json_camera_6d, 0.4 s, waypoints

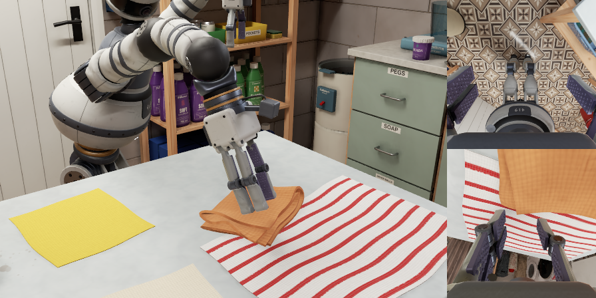R 58 73 813, 36 93 8, 50 -27 83, 45. L 29 -289 1384, 1 93 38, -16 37 -91, 120. Camera 451, -1 -93 -38
{"right": {"position": [0.058, 0.073, 0.813], "rotation": [-0.791, 0.254, 0.556, 0.496, -0.266, 0.827], "gripper": 0.045}, "left": {"position": [0.029, -0.289, 1.384], "rotation": [0.987, 0.052, -0.152, -0.161, 0.374, -0.914], "gripper": 0.120}}

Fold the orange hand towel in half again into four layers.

{"right": {"position": [0.067, 0.094, 0.830], "rotation": [-0.830, 0.211, 0.517, 0.475, -0.219, 0.852], "gripper": 0.059}, "left": {"position": [0.028, -0.289, 1.383], "rotation": [0.987, 0.053, -0.152, -0.161, 0.374, -0.914], "gripper": 0.120}}
